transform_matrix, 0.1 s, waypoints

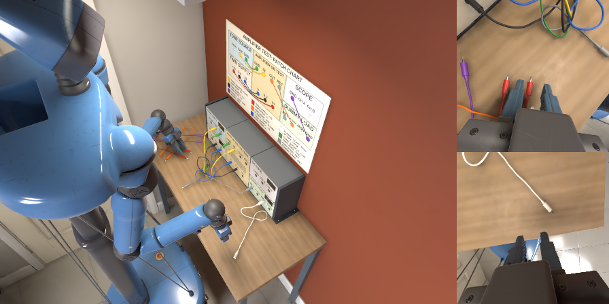R 313 -260 152, 14 0 -99, 0 -100 0, 26. L 399 325 69, 28 -42 -86, -84 -55 0, 30. Base. Camera 23 -781 1318, 35 57 -74, 85 -52 0
right matrix: 0.990 -0.004 0.141 0.313 -0.004 -1.000 0.002 -0.260 0.141 -0.002 -0.990 0.152; gripper: 0.026
left matrix: 0.469 -0.838 0.278 0.399 -0.725 -0.545 -0.421 0.325 0.504 -0.004 -0.864 0.069; gripper: 0.030
base: 0.000 0.000 0.000

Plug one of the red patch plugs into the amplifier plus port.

right matrix: 0.989 -0.003 0.146 0.314 -0.002 -1.000 -0.001 -0.260 0.146 0.000 -0.989 0.152
left matrix: 0.474 -0.835 0.280 0.399 -0.722 -0.551 -0.418 0.325 0.503 -0.004 -0.864 0.069
